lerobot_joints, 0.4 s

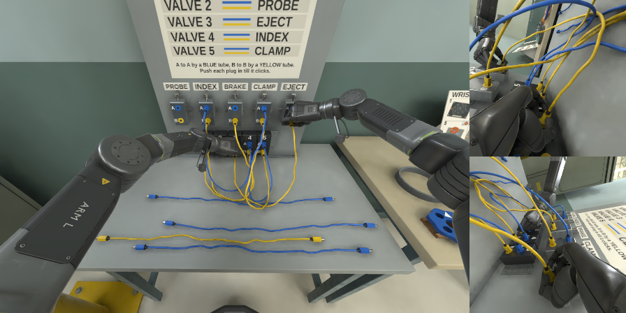R joints 94 39 -89 54 140 -47 -107, 707 -220 212, 65 17 -74, -2 98 21, 6, tips 18 32 107, 19 59 108, 7 46 62, -10 44 56, -22 42 50. L joints 93 5 -136 37 21 37 47, 697 -4 53, 54 -23 -81, 12 97 -20, 5, tips 18 -33 106, 18 -60 108, 6 -46 63, -10 -43 55, -22 -42 50. Torso joints 265. Base. Head 0 38. Camera 111 -1 562, 75 0 -66, 0 -100 0
{"right_j1.pos": 93.5, "right_j2.pos": 39.2, "right_j3.pos": -89.3, "right_j4.pos": 54.1, "right_j5.pos": 140.1, "right_j6.pos": -47.4, "right_j7.pos": -106.8, "right_grip.pos": 6, "right_thumb_x.pos": 18.3, "right_thumb_y.pos": 31.9, "right_thumb_z.pos": 107.1, "right_index_x.pos": 19.1, "right_index_y.pos": 59.3, "right_index_z.pos": 108.1, "right_middle_x.pos": 6.6, "right_middle_y.pos": 45.5, "right_middle_z.pos": 62.4, "right_ring_x.pos": -10.4, "right_ring_y.pos": 43.6, "right_ring_z.pos": 56.0, "right_little_x.pos": -22.1, "right_little_y.pos": 42.3, "right_little_z.pos": 50.3, "left_j1.pos": 92.8, "left_j2.pos": 4.7, "left_j3.pos": -136.5, "left_j4.pos": 36.9, "left_j5.pos": 21.4, "left_j6.pos": 37.1, "left_j7.pos": 46.5, "left_grip.pos": 5, "left_thumb_x.pos": 17.9, "left_thumb_y.pos": -32.8, "left_thumb_z.pos": 106.4, "left_index_x.pos": 18.1, "left_index_y.pos": -59.8, "left_index_z.pos": 108.4, "left_middle_x.pos": 6.1, "left_middle_y.pos": -45.6, "left_middle_z.pos": 62.6, "left_ring_x.pos": -10.3, "left_ring_y.pos": -42.9, "left_ring_z.pos": 55.5, "left_little_x.pos": -22.0, "left_little_y.pos": -42.3, "left_little_z.pos": 50.0, "t1.pos": 264.7, "forward.pos": 0.0, "left.pos": 0.0, "turn_left.pos": 0.0, "pan.pos": 0.1, "tilt.pos": 37.6}

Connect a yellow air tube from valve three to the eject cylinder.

{"right_j1.pos": 94.0, "right_j2.pos": 42.7, "right_j3.pos": -90.0, "right_j4.pos": 60.8, "right_j5.pos": 138.8, "right_j6.pos": -44.9, "right_j7.pos": -104.2, "right_grip.pos": 9, "right_thumb_x.pos": 17.2, "right_thumb_y.pos": 29.9, "right_thumb_z.pos": 107.1, "right_index_x.pos": 19.1, "right_index_y.pos": 61.7, "right_index_z.pos": 108.1, "right_middle_x.pos": 6.6, "right_middle_y.pos": 45.5, "right_middle_z.pos": 62.5, "right_ring_x.pos": -10.5, "right_ring_y.pos": 43.7, "right_ring_z.pos": 56.1, "right_little_x.pos": -21.3, "right_little_y.pos": 41.4, "right_little_z.pos": 50.7, "left_j1.pos": 94.2, "left_j2.pos": 8.1, "left_j3.pos": -132.9, "left_j4.pos": 44.1, "left_j5.pos": 17.5, "left_j6.pos": 33.0, "left_j7.pos": 47.0, "left_grip.pos": 8, "left_thumb_x.pos": 17.7, "left_thumb_y.pos": -31.2, "left_thumb_z.pos": 106.4, "left_index_x.pos": 18.1, "left_index_y.pos": -60.8, "left_index_z.pos": 107.8, "left_middle_x.pos": 6.1, "left_middle_y.pos": -45.8, "left_middle_z.pos": 62.2, "left_ring_x.pos": -10.4, "left_ring_y.pos": -42.8, "left_ring_z.pos": 55.3, "left_little_x.pos": -21.7, "left_little_y.pos": -42.4, "left_little_z.pos": 50.2, "t1.pos": 264.2, "forward.pos": 0.0, "left.pos": 0.0, "turn_left.pos": 0.0, "pan.pos": 0.0, "tilt.pos": 37.6}
